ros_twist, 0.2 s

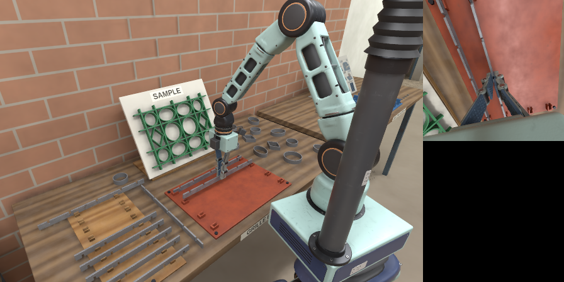R 412 156 52, 0 2 -100, -96 -29 -1, 5. Base. Camera -333 542 650, 80 -37 -48, -42 -91 0

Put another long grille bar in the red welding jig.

twist: {linear: {x: 0.000, y: -0.002, z: -0.014}, angular: {x: 0.00, y: 0.02, z: 0.00}}
gripper: {position: 0.000}
cmd_vel: {linear: {x: 0.000, y: 0.000}, angular: {z: 0.00}}
